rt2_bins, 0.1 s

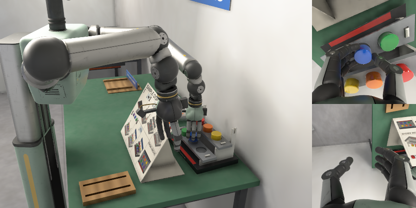R 499 -369 1131, 13 4 -99, -31 95 0, 55, tips 0 -37 145, 23 35 147, 0 36 147, -23 35 146. L 610 21 920, 1 0 -100, 8 100 0, 39, tips 0 27 144, 23 -19 145, 0 -30 147, -23 -22 146. Base. Camera 466 -1142 1617, -2 90 -43, 100 3 1

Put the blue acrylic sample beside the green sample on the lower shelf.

0 128 128 128 128 128 128 142 128 128 128 128 128 128 128 128 128 128 128 128 128 128 127 128 128 128 205 128 129 129 128 128 128 128 128 128 128 128 128 128 128 128
